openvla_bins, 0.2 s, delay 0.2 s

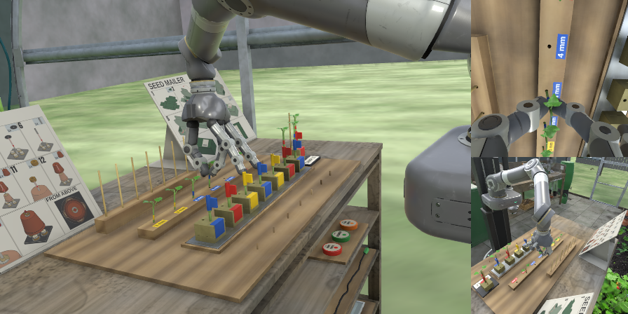R -64 24 1077, 7 99 11, 87 -1 -48, 0, tips 0 -12 177, 30 113 166, 0 11 179, -30 105 171. Camera 381, -8 -96 -26

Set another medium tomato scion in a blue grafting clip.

148 114 111 131 129 125 0 128 128 128 128 128 128 128 128 128 128 128 128
